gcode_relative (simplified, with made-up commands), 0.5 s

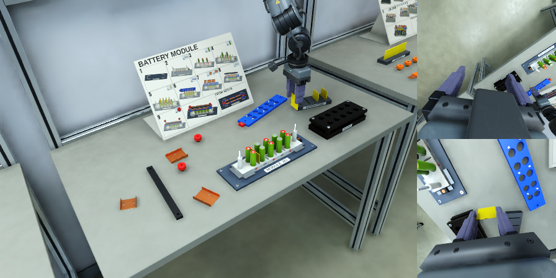R 105 -409 115, -1 0 -100, -76 -64 1, 43. L 319 -39 348, 0 0 -100, 0 -100 0, 94. Base. Camera 1215 -317 747, -75 -30 -59, -31 95 -8

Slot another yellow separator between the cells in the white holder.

T1 G91 G1 X110.8 Y-28.1 Z16.9 A0.1 B-0.2 C4.8 S32.9
